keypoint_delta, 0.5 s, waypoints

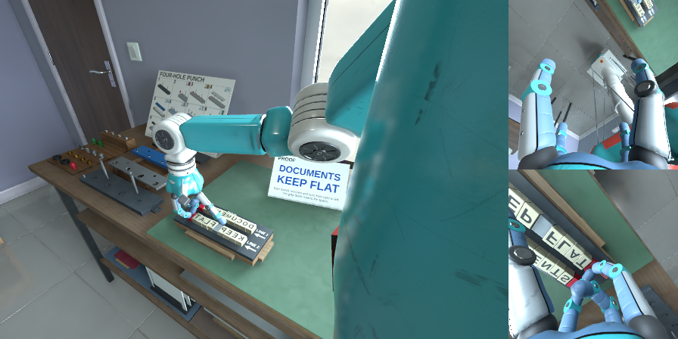R -161 401 441, -1 100 1, -86 -1 51, 73, tips 0 -104 100, 7 0 123, 0 -17 79, -5 0 122. L -202 -11 104, 0 100 0, 50 0 87, 126, tips 0 73 123, 73 0 123, 0 -73 123, -73 0 123. Base. Head -60 32. Camera 467, 0 53 85, 100 0 0

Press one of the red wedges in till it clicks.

R502498500497500502505502498t500499500i501500501m500500500r498500502 L498501503501499499501499499 B500500500
